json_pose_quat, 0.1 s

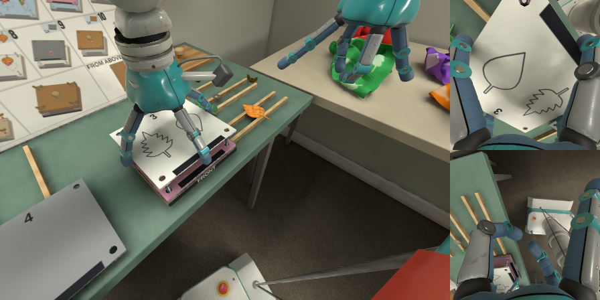R 292 -342 928, 0 0 -100, -76 65 0, 15, tips 0 -14 112, 92 0 112, 0 14 111, -95 0 109. L 382 -73 851, 0 0 -100, -96 -28 0, 126, tips 0 84 116, 84 0 116, 0 -84 116, -85 0 115. Base. Head -30 50. Camera 143 -39 1076, 56 -32 -77, -50 -87 0
{"right": {"position": [0.292, -0.342, 0.928], "rotation": [0.001, 0.417, -0.909, 0.000], "gripper": 0.015, "thumb": [0.000, -0.014, 0.112], "index": [0.092, 0.000, 0.112], "middle": [0.000, 0.014, 0.111], "ring": [-0.095, 0.000, 0.109]}, "left": {"position": [0.382, -0.073, 0.851], "rotation": [0.001, 0.801, -0.599, 0.000], "gripper": 0.126, "thumb": [0.000, 0.084, 0.116], "index": [0.084, 0.000, 0.116], "middle": [0.000, -0.084, 0.116], "ring": [-0.085, 0.000, 0.115]}, "base": [0.000, 0.000, 0.000], "head": [-0.525, 0.873]}

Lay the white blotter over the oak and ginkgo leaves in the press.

{"right": {"position": [0.292, -0.343, 0.928], "index": [0.096, 0.000, 0.108], "ring": [-0.097, 0.000, 0.108]}, "left": {"position": [0.382, -0.074, 0.844], "thumb": [0.000, 0.082, 0.117], "index": [0.082, 0.001, 0.117], "middle": [0.000, -0.080, 0.118], "ring": [-0.083, 0.001, 0.117]}}
